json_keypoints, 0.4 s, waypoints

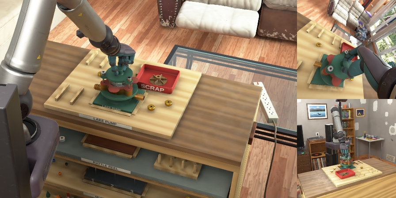R 508 -233 148, 7 -2 -100, 90 -44 7, 17, tips 16 30 124, 25 62 126, 7 62 125, -10 43 56, -22 42 51. Camera -941 -430 1107, 80 5 -60, 9 -100 3
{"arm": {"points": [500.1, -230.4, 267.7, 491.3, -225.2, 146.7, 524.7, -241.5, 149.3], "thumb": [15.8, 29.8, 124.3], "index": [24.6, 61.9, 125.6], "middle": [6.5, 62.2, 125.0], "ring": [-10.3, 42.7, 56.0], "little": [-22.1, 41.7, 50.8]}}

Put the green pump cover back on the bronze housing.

{"arm": {"points": [500.1, -229.2, 267.2, 497.6, -227.6, 146.7, 517.6, -237.3, 148.3], "thumb": [18.8, 54.0, 115.9], "index": [21.4, 49.1, 121.4], "middle": [5.9, 52.0, 120.1], "ring": [-10.7, 42.1, 55.8], "little": [-21.7, 41.7, 50.6]}}
